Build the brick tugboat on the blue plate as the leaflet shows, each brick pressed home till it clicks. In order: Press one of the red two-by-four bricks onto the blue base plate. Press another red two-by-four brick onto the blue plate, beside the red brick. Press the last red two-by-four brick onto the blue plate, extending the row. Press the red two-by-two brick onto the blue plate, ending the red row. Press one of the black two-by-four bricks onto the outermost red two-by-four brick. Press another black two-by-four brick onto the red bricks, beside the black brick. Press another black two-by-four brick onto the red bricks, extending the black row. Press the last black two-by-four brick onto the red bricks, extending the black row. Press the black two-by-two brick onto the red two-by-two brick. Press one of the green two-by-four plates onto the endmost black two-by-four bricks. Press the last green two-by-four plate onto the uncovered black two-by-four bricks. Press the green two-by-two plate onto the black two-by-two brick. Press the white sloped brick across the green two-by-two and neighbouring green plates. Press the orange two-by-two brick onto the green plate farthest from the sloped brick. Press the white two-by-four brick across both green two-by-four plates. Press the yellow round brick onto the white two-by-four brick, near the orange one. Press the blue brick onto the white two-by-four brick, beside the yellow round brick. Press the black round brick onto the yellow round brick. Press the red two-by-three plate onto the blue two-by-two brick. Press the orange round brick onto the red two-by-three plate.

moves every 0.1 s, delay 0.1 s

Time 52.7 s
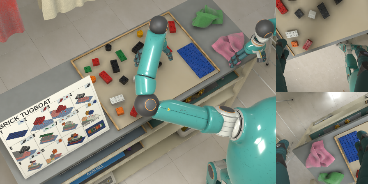C561 R637874504500600501401501484126t500425646i512574647m488574647e709828519 L532861494500600500599500517126t500575645i512426647m488426647e521834427

hold
L498495497503502496500
L497486491508504491500
L495478485512507486500
L494475482514508483500
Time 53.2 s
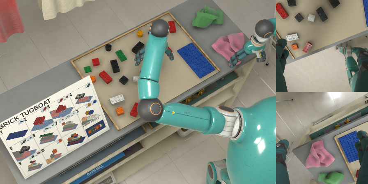C561 R637874504501600501401501484126t500425646i512574647m488574647e709828520 L533857492501599511599498513126t500575645i512426647m488426647e524827418

L492475482515508480500
L492476483514508479500e469506449
L492476483512508480500e470525464
L493477484512508480500e473535474
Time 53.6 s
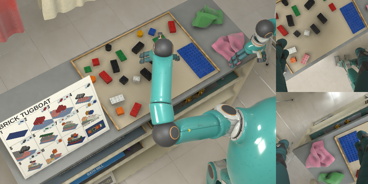C561 R637874504500600501401500484126t500425646i512574647m488574647e709828520 L537846485506589544600494499126t500575645i512426647m488426647e536819391

L494477484511508480500e476541480
L494477484510509480500e481544486
L494480485509508481500e487542491
L495483488507506484500e491541498
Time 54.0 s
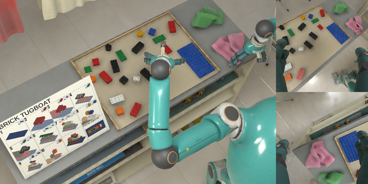C561 R637875504500600501401501484126t500425646i512574647m488574647e709828520 L541836479519569570598490484126t500575645i512426647m488426647e536835378

L498489492504504489500e497530506
L499496497e500515506
L500499499500501499500
hold
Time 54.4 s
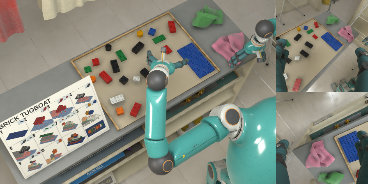C561 R637875504500600501401501484126t500425646i512574647m488574647e709829520 L543832477525558577597488477126t500575645i512426647m488426647e534848376

hold
R500498500
R500494500
R500493500
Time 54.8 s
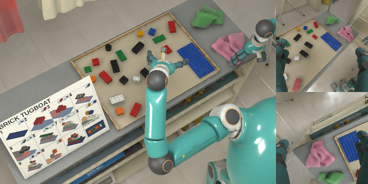C561 R637874504500600501401501484126t500425646i512574647m488574647e709828519 L543832477525558577597488477126t500575645i512426647m488426647e534848376

hold
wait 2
B500501501
B501503503
B502507506
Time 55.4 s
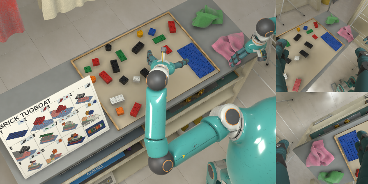C561 R637872504500600501401501484126t500425646i512574647m488574647e708828519 L543832477525558577597488477126t500575645i512426647m488426647e534848376

B503511509
L499501502 B504514513
B504517516
B505521518
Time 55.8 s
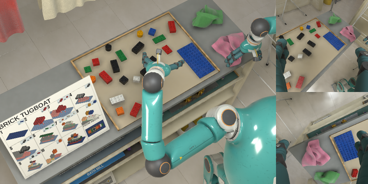C561 R631872504500600501402501481126t500425646i512574647m488574647e701828521 L537832474523559578597488480126t500575645i512426647m488426647e531848374

B506524520
B507527523
B507529526
B507531528
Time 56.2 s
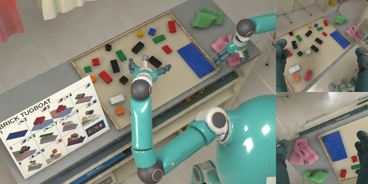C561 R612872502500600501403501474126t500425646i512574647m488574647e679828525 L521832466518559579598488487126t500575645i512426647m488426647e521848364

B508533530
B508535531
B509537532
L500500500 B509538533
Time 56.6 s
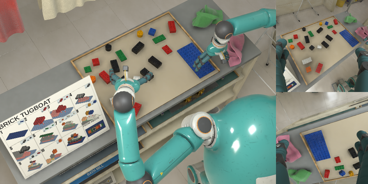C561 R593872499500600501406501467126t500425646i512574647m488574647e660828526 L505832456511558580599488494126t500575645i512426647m488426647e514848355

B509539534
B509540535
B509540535
B510540535
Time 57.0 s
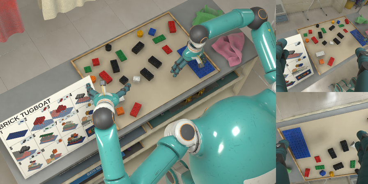C561 R567872492500600501410501457126t500425646i512574647m488574647e632828526 L484832441503558581599488504126t500575645i512426647m488426647e503848342

B510539535
B509539534
B508538533
B508536532
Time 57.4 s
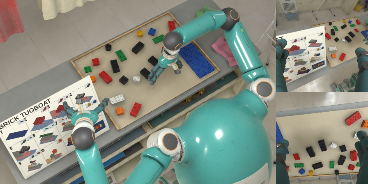C561 R542872483500600501415501448126t500425646i512574647m488574647e603828524 L464832423495559581598488515126t500575645i512426647m488426647e494848326

B508534531
B508533529
B508531527
B507528525
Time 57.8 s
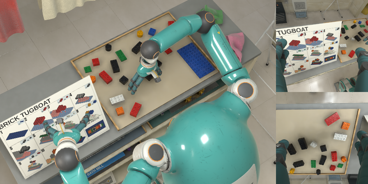C561 R521872472500600501420501440126t500425646i512574647m488574647e577828519 L449832406487558580596488524126t500575645i512426647m488426647e487848312

B506525523
B506522520
B505520517
B504517514
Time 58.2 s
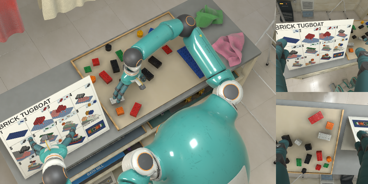C561 R506872463500600501424501435126t500425646i512574647m488574647e559828513 L439832392482558579595488530126t500575645i512426647m488426647e483848301

B503513511
B502509509
B502505505
hold
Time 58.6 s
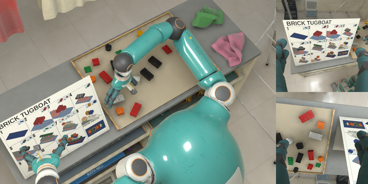C561 R498872458500600501426501432126t500425646i512574647m488574647e549828510 L433832384479558578593488534126t500575645i512426647m488426647e481848295

hold
hold
hold
hold
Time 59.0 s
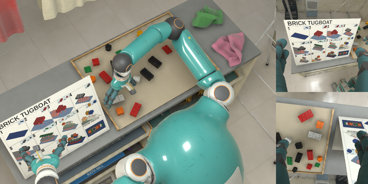C561 R497872458500600501426501432126t500425646i512574647m488574647e549828510 L433832384479558578593488534126t500575645i512426647m488426647e481848295

hold
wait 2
E494499
E475497
E447494
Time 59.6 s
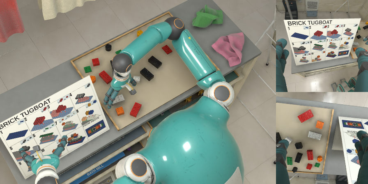C561 R497872458500600501427501432126t500425646i512574647m488574647e549828510 L433832384479558578593488534126t500575645i512426647m488426647e481848295

E414491
E385488
E362485
E347484
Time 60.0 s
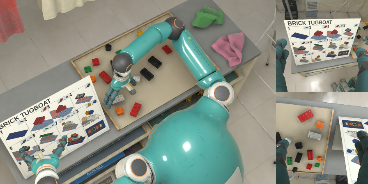C561 R497872458500600501426501432126t500425646i512574647m488574647e549828510 L433832384479558578593488534126t500575645i512426647m488426647e481848295

E340483
E342483
E354484
E375486
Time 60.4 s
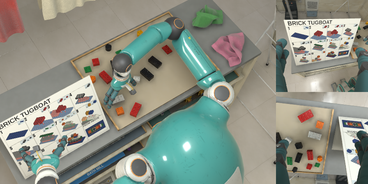C561 R497872458500600501426501432126t500425646i512574647m488574647e549828510 L433832384479558578593488534126t500575645i512426647m488426647e481848295

E404490
E437493
hold
hold
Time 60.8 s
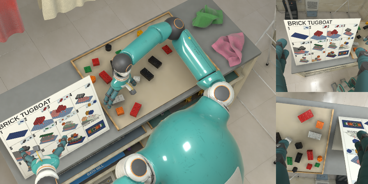C561 R497872458500600501427501432126t500425646i512574647m488574647e549828510 L433832384479558578593488534126t500575645i512426647m488426647e481848295

hold
hold
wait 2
R501502500t500501500i500499500m500499500
R504510502500497500500t500509500i500491500m500491500
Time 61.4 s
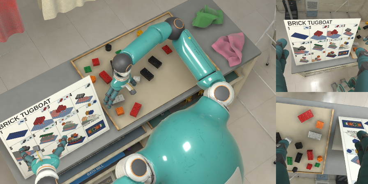C561 R497872458500600501427501432126t500425646i512574647m488574647e549828510 L433832384479558578593488534126t500575645i512426647m488426647e481848295

R509519505500494500500t500512500i500488500m500488500
R514529507500491500500t500511500i500489500m500489500
R517537508500489500500t500508499i500490499m500490499
R518542509500487500500t500506500i500489500m500489500
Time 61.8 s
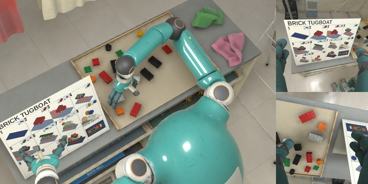C561 R502882460500600501434501425106t500438646i512561647m488561647e552835515 L433832384479558578593488534126t500575645i512426647m488426647e481848295

R519543509500487500500t500506500i500489500m500489500
R518540509500488500500t500506500i500495500m500495500e515523515
R517537508500488500500t500507500i500496500m500496500e515519513
R514531507500490500500t500504500i500500499m500500499
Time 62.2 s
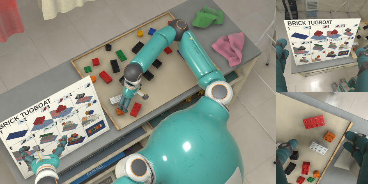C561 R509898463500600501447500415089t500444646i512550647m488550647e557843520 L433832384479558578593488534126t500575645i512426647m488426647e481848295

R511526506500492500500t500504501i500493500m500493500
R508519504500494500500t500500499i500498500m500498500
R506513502t500501499i500498500m500498500
R503507501500499500500t500512499i500492500m500492500
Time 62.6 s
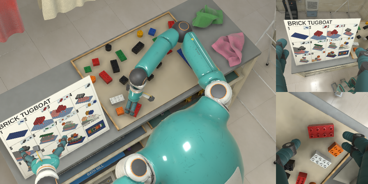C561 R515909465500600500459500409080t500449646i512546647m488546647e561850523 L433832384479558578593488534126t500575645i512426647m488426647e481848295

Rt500503500i500501500m500501500
hold
Rt500496500
R500500500
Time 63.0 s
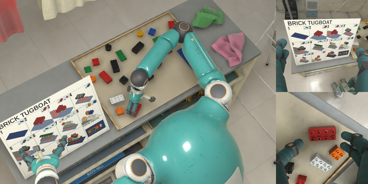C561 R515911465500600500459500409075t500454645i512545647m488545647e562851524 L433832384479558578593488534126t500575645i512426647m488426647e481848295

R501505500
R502511499500499500500
R501516499
R500517499t500505500i500496500m500496500
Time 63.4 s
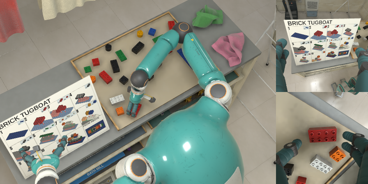C561 R516914465500600500460500408078t500452645i512547647m488547647e562854524 L433832384479558578593488534126t500575645i512426647m488426647e481848295

R500515500t500513500i500488500m500488500
R500510500i500488500m500488500
R500505500t500507500i500494500m500494500
Rt500507499i500495499m500495499
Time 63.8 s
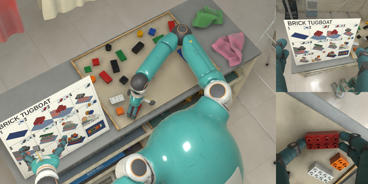C561 R516919465500600500460500408061t500461646i512539647m488539647e561857524 L433832384479558578593488534126t500575645i512426647m488426647e481848295

Rt500519496i500487498m500486498
Rt500529492i500478496m500478496
R500499500t500529492i500478496m500478496
R501489501t500531491i500475495m500475495
R504478505500501500500
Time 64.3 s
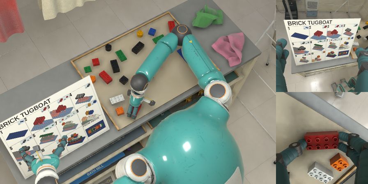C561 R516919465500600500460500408058t500463645i512537646m488537646e562857524 L433832384479559578593488534126t500575645i512426647m488426647e481848295

R512475517500503500500i500476495
R522479529500506500500m500476495
R529487538500508500500
R532495542500508499500e560490515
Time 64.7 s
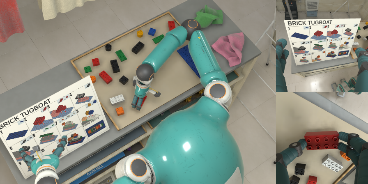C561 R523909473499600500455500411057t500463645i512537646m488537646e571851527 L433832384479558578593488534126t500575645i512426647m488426647e481848295

R532500543500508499500e562491510
R532500543500508500500e563492504
R533500543500508500500e564492499
R532500543500508500500e560490494
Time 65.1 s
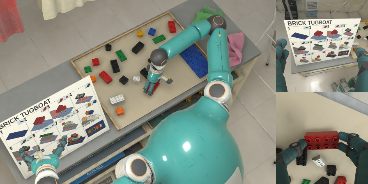C561 R539909493500600500443499418057t500463645i512537646m488537646e605846530 L433832384479558578593488534126t500575645i512426647m488426647e481848295

R532500543500508500500e555489488
R532500543501508499500e551489486
R532500543501508499500e545488483
R532500543500508500500
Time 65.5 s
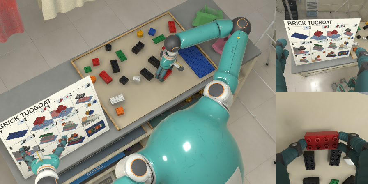C561 R554909511500600500434500425057t500463645i512537646m488537646e627841523 L433832384479558578593488534126t500575645i512426647m488426647e481848295

R533500543500509500500
R533499543501509500500
R532500543500508500500
R532500543500508500500
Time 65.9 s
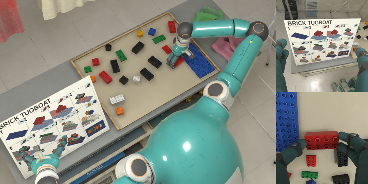C561 R567909527500600500426500433057t500463645i512537646m488537646e638838516 L433832384479558578593488534126t500575645i512426647m488426647e481848295

R531501541501508500500
R528503537501507500500
R523507530500506499500
R516511522500504499500
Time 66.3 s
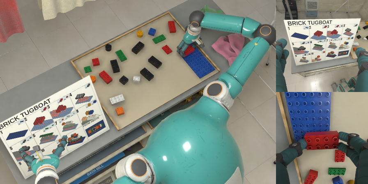C561 R582910544500600499418499443057t500463645i512537646m488537646e645835510 L433832384479558578593488534126t500575645i512426647m488426647e481848295

R509512513501502500500
R504511505
R501507501
hold
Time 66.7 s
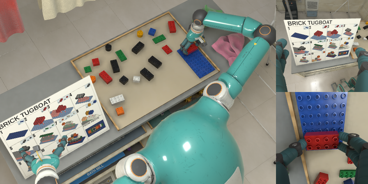C561 R584915548500600500417500444057t500463645i512537646m488537646e645835510 L433832384479558578593488534126t500575645i512426647m488426647e481848295

hold
hold
R501502497500501500500
R501504494
R501504495
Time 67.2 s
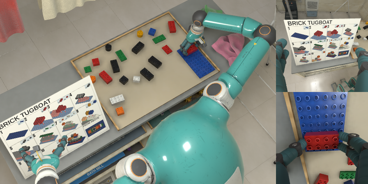C561 R584916547500600500417500445057t500463645i512537646m488537646e645835510 L433832384479558578593488534126t500575645i512426647m488426647e481848295

R500504498
R500504500
R500504500
hold
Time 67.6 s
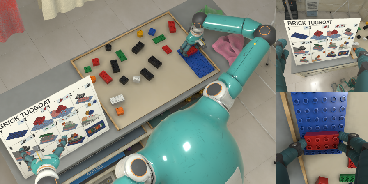C561 R584917546500600500417500445057t500463645i512537646m488537646e645835510 L433832384479558578593488534126t500575645i512426647m488426647e481848295

hold
R500507501499500501500
R500511501
R501514500499500501500
R501517500498500501500
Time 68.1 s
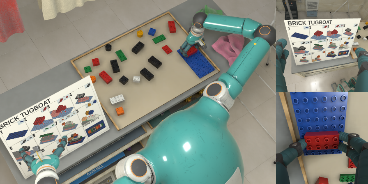C561 R584918546499600500417499445057t500463645i512537646m488537646e645835510 L433832383479558578593488534126t500575645i512426647m488426647e481848295

R500516501
R500516500
hold
hold
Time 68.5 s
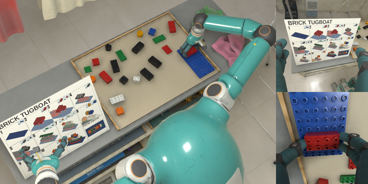C561 R584919546497600500417498445057t500463644i512537646m488537646e645835510 L433832383479558578593488534126t500575645i512426647m488426647e481848295

R500507500t500516497i500487498m500487498
R500499500t500501500i500500501m500500501
R500498500t500499500i500501500m500501500
R500499500t500498500i500502500m500502500
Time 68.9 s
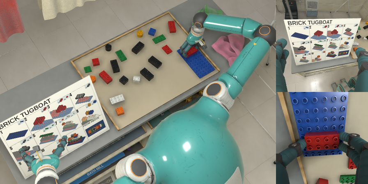C561 R584918546498600498417497445061t500461645i512539647m488539647e646835510 L433832384479559578593488534126t500575645i512426647m488426647e481848295

Rt500497500i500503500m500503500
Rt500497500i500503500m500503500
Rt500497500
R499498500t500496500i500503500m500503500
R496490498500501500500t500493501i500505500m500505500
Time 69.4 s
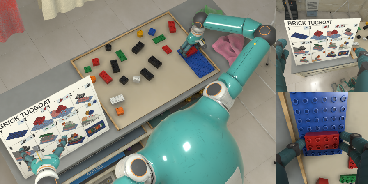C561 R584918546498600498417497445067t500458644i512542647m488542647e646835510 L433832384479558578593488534126t500575645i512426647m488426647e481848295

R490481496500503500500i500505500m500505500
R476482490500509500500
R462488483500515499500t500499500
R454495480500519499500
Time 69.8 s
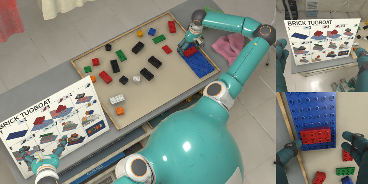C561 R579912544497600499413497450078t500452645i512547647m488547647e644835511 L433832384479558578593488534126t500575645i512426647m488426647e481848295

R451499480500520500500e467513523
R451500479500520500500
R451499479500520500500
R450501479499520500500
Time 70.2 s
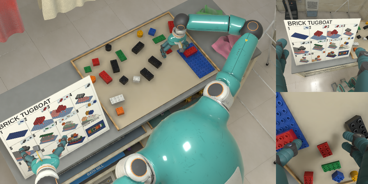C561 R559910537498600500403498476079t500452645i512547647m488547647e632841521 L433832384479559578593488534126t500575645i512426647m488426647e481848295

R450501480499520500500
R450500479500520500500
R451500479500520500500e449509509
R451500479500520500500e448505505
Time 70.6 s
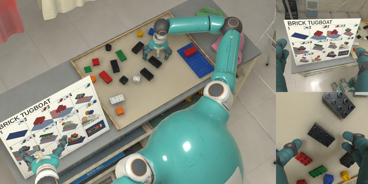C561 R537911529499600500400499506079t500452645i512547647m488547647e612847529 L433832384479559578593488534126t500575645i512426647m488426647e481848295

R451500479500520500500
R450500479499520500500
R450500479499520500500
R451500479500520500500
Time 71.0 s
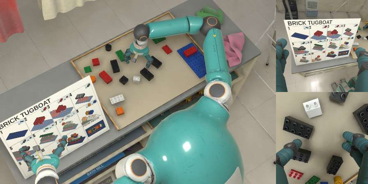C561 R512911520499600500408499538079t500452645i512547647m488547647e584851530 L433832384479559578593488534126t500575645i512426647m488426647e481848295

R451500479500519500500
R453500480500518500500e453502484
R457500482500517500500e457499482
R464500485500515500500e466500483
